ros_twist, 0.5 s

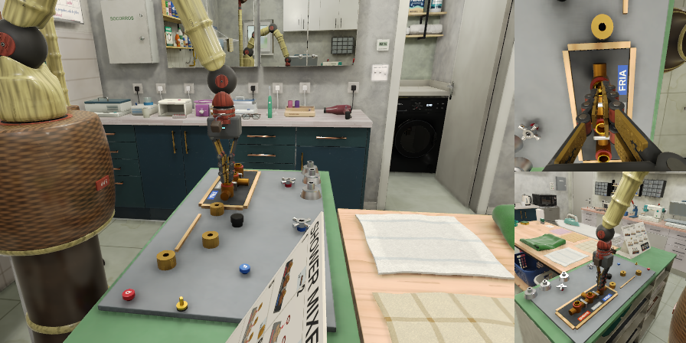R 546 104 966, 1 0 -100, -100 -1 -1, 5. Base. Camera 777 -818 1307, -14 93 -33, 99 14 -2

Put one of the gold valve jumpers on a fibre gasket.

twist: {linear: {x: 0.001, y: 0.001, z: 0.001}, angular: {x: 0.00, y: 0.00, z: 0.00}}
gripper: {position: 0.016}
cmd_vel: {linear: {x: 0.000, y: 0.000}, angular: {z: 0.000}}
